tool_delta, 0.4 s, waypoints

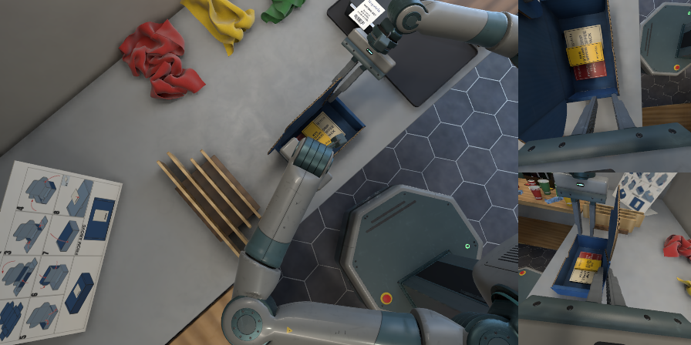R 190 978 307, -55 64 -53, -69 0 72, 9. L 111 1020 110, 1 100 1, 68 0 -73, 34. Base. Camera 1858, 0 99 10, 100 0 0

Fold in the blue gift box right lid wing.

R491498453499488502528 L499501511500499500500 B500500500
